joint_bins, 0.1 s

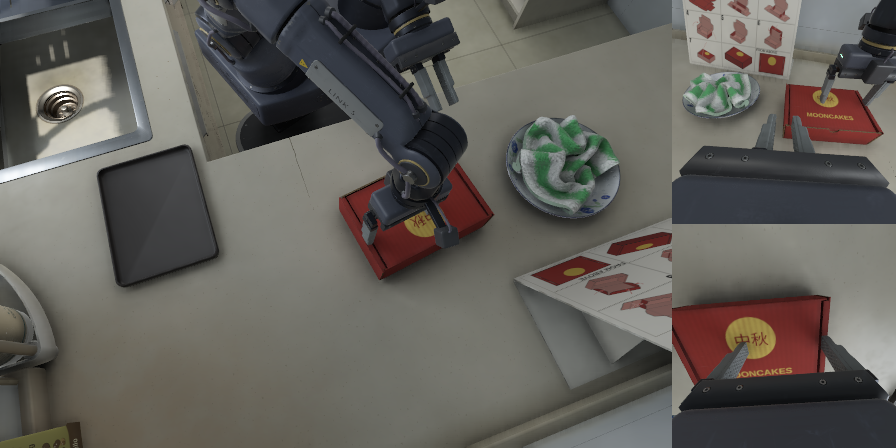R joints -8 34 -3 83 -22 67 26, 524 -209 72, 0 -4 -100, -18 -98 4, 106. L joints -90 34 -44 132 59 -31 -29, 420 -27 131, 88 -17 -44, -18 -98 0, 22. Torso joints 394. Base. Camera 659 -453 748, -27 22 -94, 63 78 0

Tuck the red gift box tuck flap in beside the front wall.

126 124 129 125 129 136 128 245 127 128 128 129 128 128 128 144 128 128 128 128
